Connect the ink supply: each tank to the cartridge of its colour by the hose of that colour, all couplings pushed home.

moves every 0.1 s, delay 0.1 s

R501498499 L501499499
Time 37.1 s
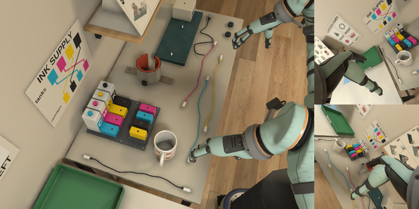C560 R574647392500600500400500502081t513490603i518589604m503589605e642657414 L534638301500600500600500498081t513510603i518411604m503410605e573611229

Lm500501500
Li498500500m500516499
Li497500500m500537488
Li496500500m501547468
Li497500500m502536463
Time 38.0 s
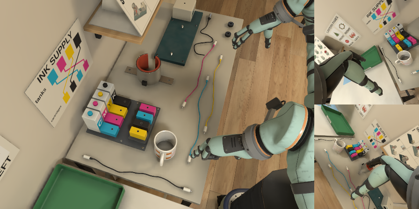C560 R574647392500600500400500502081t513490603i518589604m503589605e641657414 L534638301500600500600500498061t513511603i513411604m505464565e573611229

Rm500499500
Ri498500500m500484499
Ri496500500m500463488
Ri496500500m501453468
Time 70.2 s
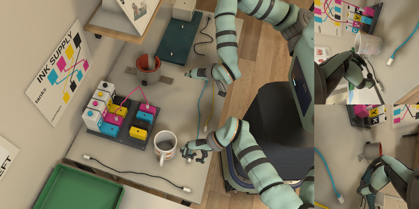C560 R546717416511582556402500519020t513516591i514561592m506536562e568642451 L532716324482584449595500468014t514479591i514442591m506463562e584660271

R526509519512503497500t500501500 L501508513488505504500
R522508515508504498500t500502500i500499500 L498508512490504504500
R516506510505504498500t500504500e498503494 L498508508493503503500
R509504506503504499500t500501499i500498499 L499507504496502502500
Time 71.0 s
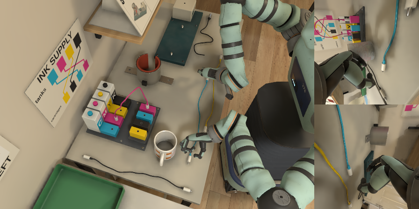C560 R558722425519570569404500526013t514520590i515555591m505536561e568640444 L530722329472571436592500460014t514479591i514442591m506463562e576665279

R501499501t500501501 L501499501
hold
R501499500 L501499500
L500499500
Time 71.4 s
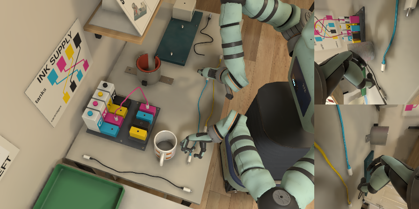C560 R558722425519570569404500526013t514521591i514558591m505536562e568641444 L530722329472571436592500460014t514479591i514442591m506463562e576665279

R501499500
hold
hold
R501508501 L502507501499501500500
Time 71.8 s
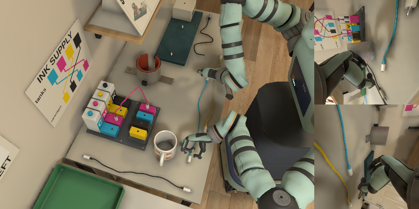C560 R558722424519570569404500526013t514521591i514558591m505536562e568641444 L530722329472571436592500460014t514479591i514442591m506463562e576665279

R502516502499499500500 L502515501
R502519502 L502518500499502500500
R502518502 L502517500e498509502
R502514502 L502514500500501500500
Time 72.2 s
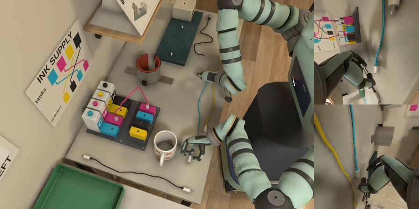C560 R558730425518571568403500526013t514521591i514558591m505536562e565647442 L530730329470570435591500458014t514479591i514442591m506463562e575670279

R501511501 L501511501
R501508501e496513503 L501508501
R501505501 L501505501
hold
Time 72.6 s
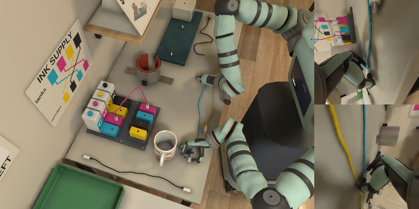C560 R558735425518571568403500526013t513521590i514558591m505536562e564651442 L530734329470570436590500457014t514479590i514442591m506463562e575673280

hold
Rt501499500i500500501
Rt501502500i500498501 L501500501t501498500i500502500
R501501501t501505500i500496501 Lt501495500i500505500
Ri500495500 L501501501
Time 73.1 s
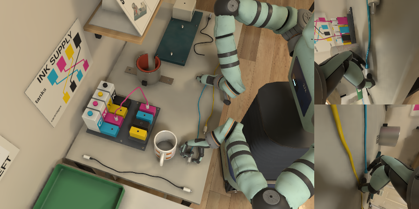C560 R558735425518571568403500525012t513523590i514558591m505536562e564651442 L530734329470570436590500457012t513478590i514443591m506463562e575673280

hold
R501501501500500499500i501495500 L501501500i500505500
hold
Rt501501500i501495500 Lt501499500i501505500
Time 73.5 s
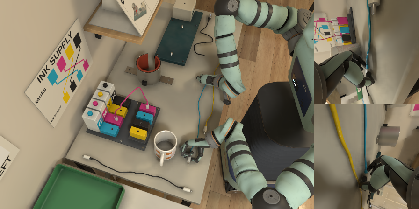C560 R558734425518571568403500525007t514526590i514555591m505536562e564651442 L530734330469570436590500457007t514474590i515446591m506463562e575673280

Rt501501500 Lt501498500i501505500
Rt501502500i501495500 L502500499
Lt501497500i501505500
Rt501502500i501495500 Lt501502500i500500501
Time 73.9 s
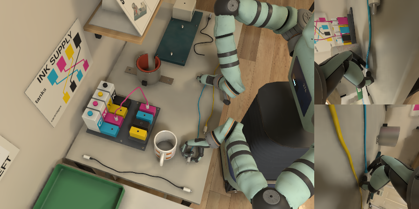C560 R558734425518571568403500525004t514528590i515553591m505536562e564651442 L530734329470570436590500457004t514473590i515450591m506463562e575673280

L501500500500500500500t501495497i501506497m500500499
Lt502488493i502512493m500500497
Rt501501499i500497499 Lt503482490i504516489
R502501501t502508495i502491495m500500498 Lm500500497
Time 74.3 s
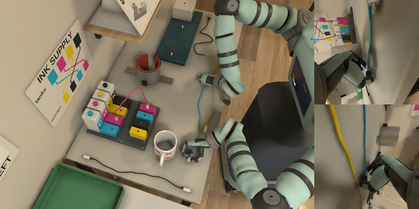C560 R558734425518571568403500525003t514528590i515551591m505536562e564651442 L530734329469570436590500457002t514472589i517451590m506463560e575673280

Rt502515491i503485491m500500497 Lt502482490i502517490m500500497
Rt503516490i504484490 Lt503482490
Rt502517491i503483490m500500497 L501500500m500500497
Rm500500497 Lt503482489
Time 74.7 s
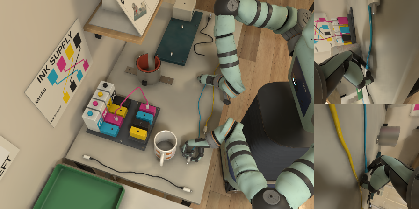C560 R558735425518571568403500525001t514529589i515551590m506536559e564651442 L530734329469570436590500457002t514472590i516451591m506463557e575673280

hold
Rm500500497 Li503517489m500500498
hold
hold
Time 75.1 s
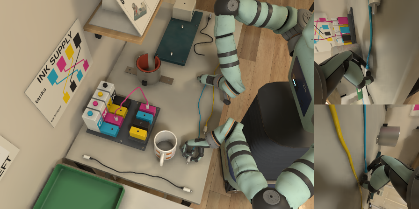C560 R558734425518571568403500525001t514530590i516551591m506536555e564651442 L530734329469570436590500457002t514472590i516451591m506463555e575673280

R501496500499501500500t503515491i503484491m500500498 L502495501501500499500t503483490i503515490m500499498
R501490500498502500500t502514492i502485492m500501498 L503488502502500499500t502487493i502512493
R501485498497503500500t502511494i502488493 L505483504503499499500t502490494i502510494
R502483497496504501500t501507496i501492495m500501498 L507481506505497498500t501494497i501505497m500499499
